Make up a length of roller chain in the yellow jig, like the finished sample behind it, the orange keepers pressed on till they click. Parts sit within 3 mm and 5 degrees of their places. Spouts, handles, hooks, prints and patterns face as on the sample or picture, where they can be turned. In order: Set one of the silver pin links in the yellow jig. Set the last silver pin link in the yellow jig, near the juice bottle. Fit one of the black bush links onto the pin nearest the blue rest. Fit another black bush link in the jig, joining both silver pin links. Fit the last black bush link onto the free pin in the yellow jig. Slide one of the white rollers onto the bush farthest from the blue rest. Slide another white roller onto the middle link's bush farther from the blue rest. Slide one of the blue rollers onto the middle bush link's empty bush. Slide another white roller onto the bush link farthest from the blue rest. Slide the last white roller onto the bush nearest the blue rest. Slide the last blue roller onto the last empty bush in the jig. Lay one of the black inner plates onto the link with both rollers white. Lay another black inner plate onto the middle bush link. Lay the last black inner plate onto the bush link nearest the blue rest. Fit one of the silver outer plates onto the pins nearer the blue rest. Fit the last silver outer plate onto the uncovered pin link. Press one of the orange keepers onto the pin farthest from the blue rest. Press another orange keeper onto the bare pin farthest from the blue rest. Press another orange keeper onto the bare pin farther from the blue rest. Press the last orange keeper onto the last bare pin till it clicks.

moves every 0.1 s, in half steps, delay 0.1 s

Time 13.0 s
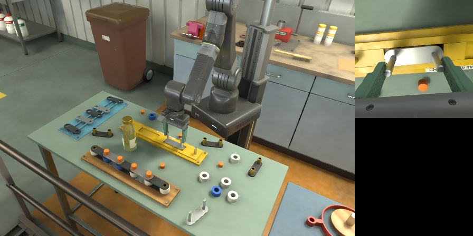C537 R506694469501600499415501553080e545559505

hold
hold
hold
R500500503500500500515
hold
R502500501
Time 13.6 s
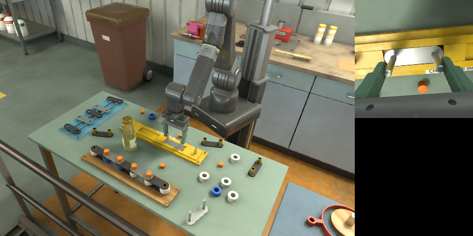C537 R506695469500600500415500553080e545560504

hold
hold
hold
R500496503
R500478503
R501456498500498500500
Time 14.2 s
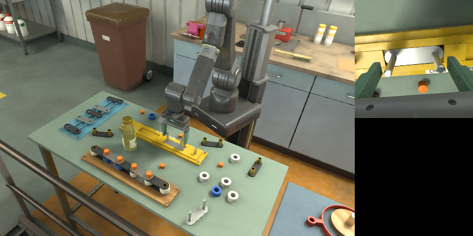C537 R506695469500600500415500553095e545560504

R507444480500490500500
R511444458500478500500
R516462437500470500500
R519480420498466499500
R521492414498464499500
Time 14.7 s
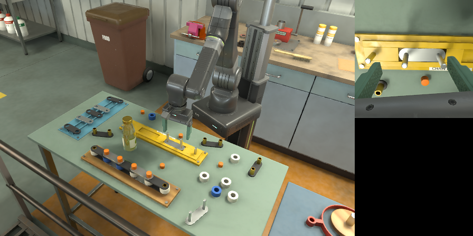C537 R508682460500600500408500540095e550557508

R521498414500462500500
R521500414500462500500
R521500414500464500500
R521498414498464499500
R521498414497462500500
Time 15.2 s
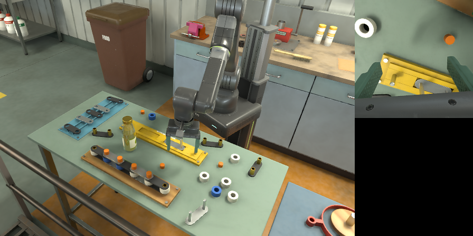C537 R514682436500600501400500506095e551563495

R521498414497462500500
R520500415500464500500
R520500415500464500500
R521498414498464499500
R521500414498464499500
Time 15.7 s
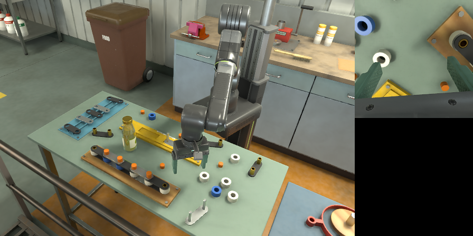C537 R520682409500600501406500467095e553574478

R520506415498464499500
R520514418497462500500
R519524424497464500500
R514534448500472500500
R507536473500480500500
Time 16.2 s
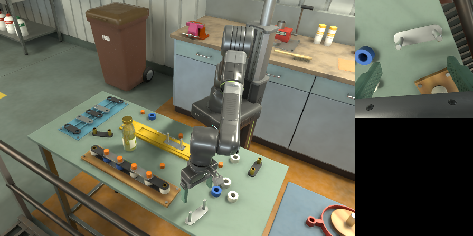C537 R525686386500600500422500437095e555587463

R503520490
R501506498
R500498503
hold
hold
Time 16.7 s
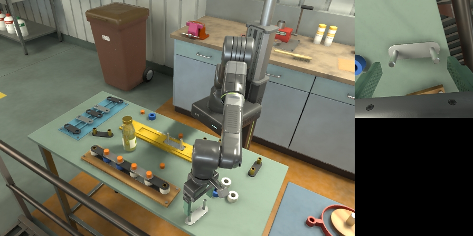C537 R526690384500600500426500433095e555590461

hold
hold
R499496504
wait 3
R500514503500498500500
R500530503
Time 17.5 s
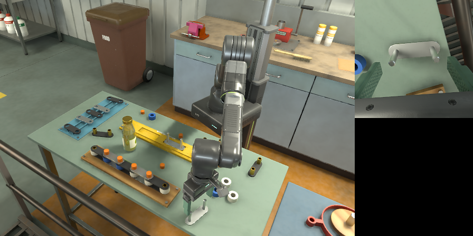C537 R526690384500600500426500433095e555589462

R500536503
R500530503
R500516503
hold
hold
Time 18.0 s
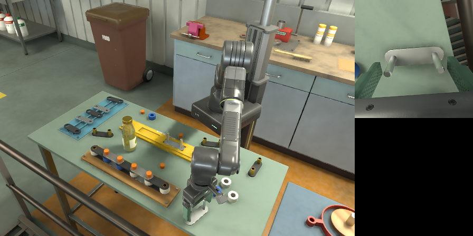C537 R526698384500600500427500432095e554593459

R500496503498500499460
R500498503498500499460
R500498503499500502460
hold
R500496503500500500460
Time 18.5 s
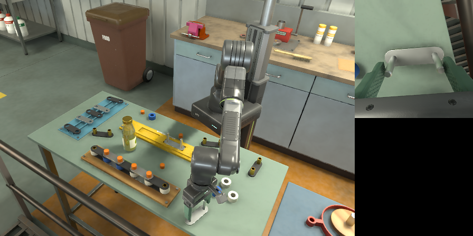C537 R526698384500600500427500432080e554592459

R500496503500500500490
R499494502500500500490
R499478504500502500490
R497456508500504500500
R493428517500514500500
R486412532500524500500
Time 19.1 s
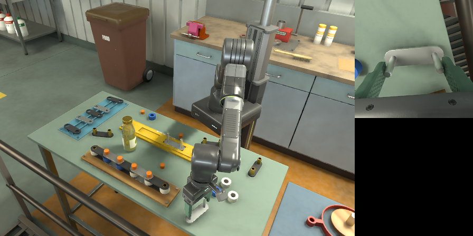C537 R525692385500600500425500434080e555588463

R475418554500528500500
R465436574500530500500
R460460588500530500500
R456478594500530500500
R454492596500530500500
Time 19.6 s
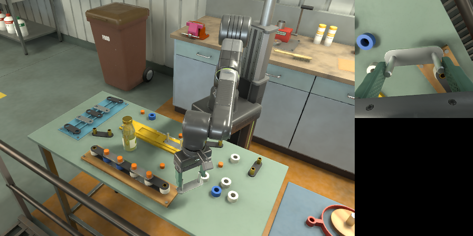C537 R518676400500600500411500455080e552575476

R456496597500528500500
R455496598500528500500
R455496598502530501500
R455498598502530501500
R454498596500530500500
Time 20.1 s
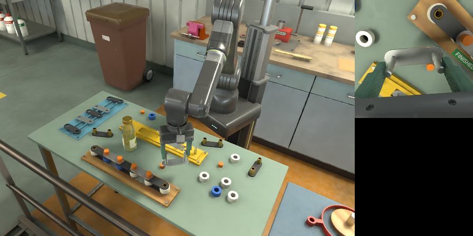C537 R504675429500600500401500484080e547564494

R453496597500530500500
R455496598500530500500
R456496597502530501500
R454498596502530501500
R454498596500528500500
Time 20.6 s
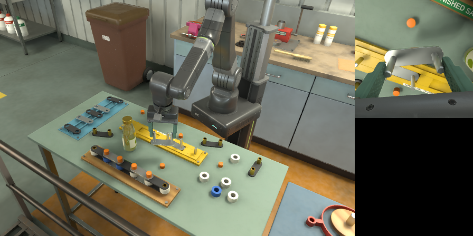C537 R493675453500600500401500510080e544560505

R456500597500528500500
R457508595502530501500
R458522591502530501500
R463542577500528500500
R472560561500528500500
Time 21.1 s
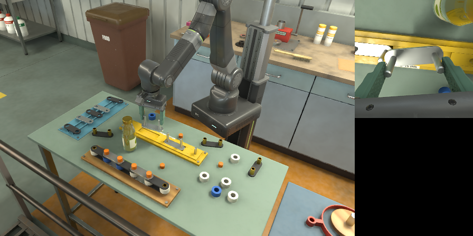C537 R479679481500600500408500540080e537558515

R486562537502522501500
R495548516502514501500
R499524504500506500500
hold
hold
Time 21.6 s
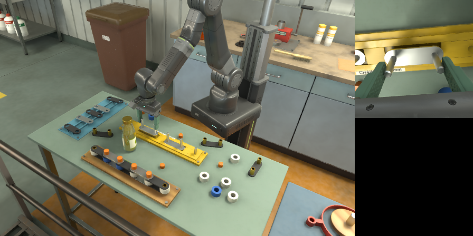C537 R476691487500600500415500553080e530562512

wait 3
R503498500
hold
R503498500
hold
hold
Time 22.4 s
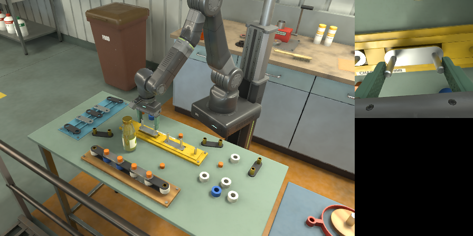C537 R476691487500600500415500553080e530562512

hold
R502504501
R503510502
R503510502
R502508501
R500504500
R500500497
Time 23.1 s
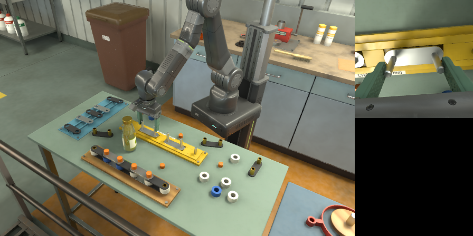C537 R476694487500600500415500553080e529563511

R504498498
R507498500
R504496505
R498498509
R498502503
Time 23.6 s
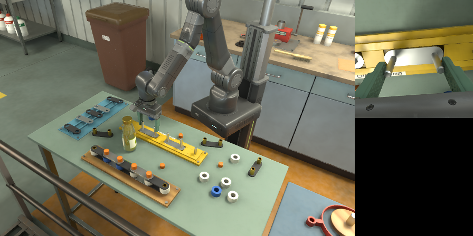C537 R476694487499600500415500553080e529563510

R503504500
R503502500
hold
hold
R502500501500500500522
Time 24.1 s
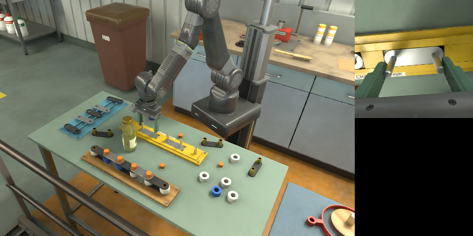C537 R476695487500600500415500553080e528563510

hold
hold
hold
hold
hold
R502488501
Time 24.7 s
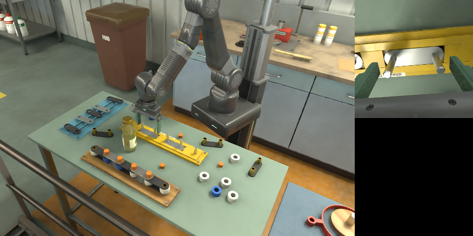C537 R476695487500600500415500553102e528563510

R502472501
R494454505500498500500
R479440512500492500500
R453448520500488500500
R428472527500484500500
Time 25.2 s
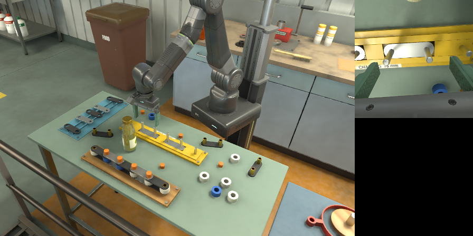C537 R473685489500600500413500549102e532560514

R411492524500480500500
R404500512500480500500
R404500499500482500500
R406500490502482501500
R406502486500480503500
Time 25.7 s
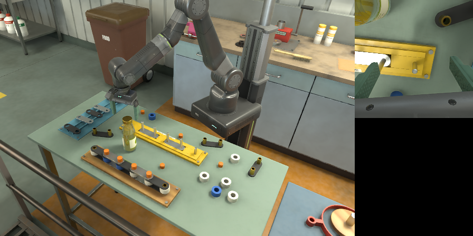C537 R447683492501600500406501533102e519566515

R409510482499480502500
R416524483499482502500
R429544485499482502500
R453552490500484500500
R476548495502488501500
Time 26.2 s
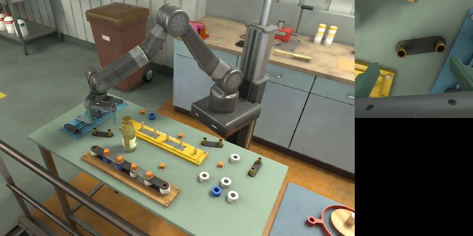C537 R425690487501600500401501516102e501580509

R494532498500494503500
hold
hold
R502498501
hold
R503506500
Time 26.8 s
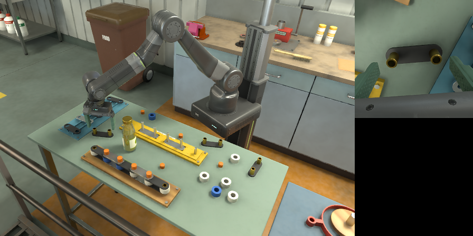C537 R423696487500600500401500512102e497585507

R503520500
R503528500
R500526500
R502516501
R502506501
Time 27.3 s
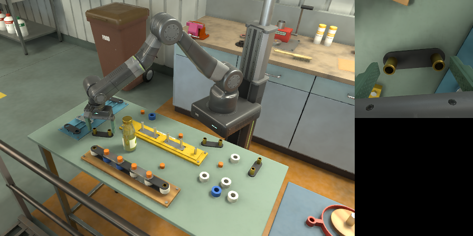C537 R423702487500600500401500512102e495588506

hold
hold
R503498500500500500460
R503498500500500500460
R503498500500500500460
R502498501500500500460
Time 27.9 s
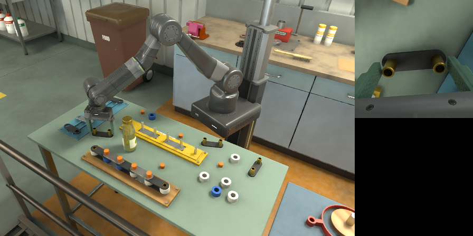C537 R423702487500600500401500512087e495588506

R502498501500500500490
R502498501500500500490
R503496500500500500490
R503478500
R506454502500504500500
R516428505500514500500
R530410507500522500500
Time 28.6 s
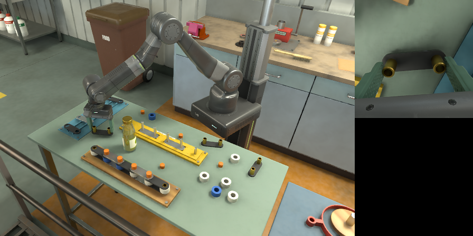C537 R423696487500600500401500514087e499583508

R553414512500524500500
R576432519500524500500
R593458522500526500500
R602480523500526500500
R604498524500524500500
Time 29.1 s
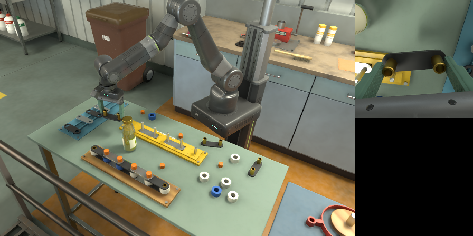C537 R442679492500600500407500537087e517567515

R597508524500524500500
R574518517501518498500
R546522512501512498500
R521516505
hold
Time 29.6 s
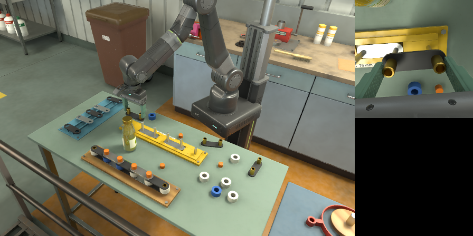C537 R461683496500600500415500553087e526562518

hold
hold
R502502501
R502508501
R502512501
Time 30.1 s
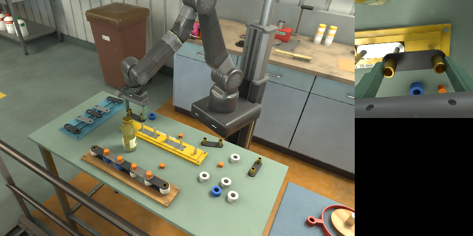C537 R461684496500600500415500553087e526562517

R502514501
R502520501
R502526501499502502500
R504530501
R504530501
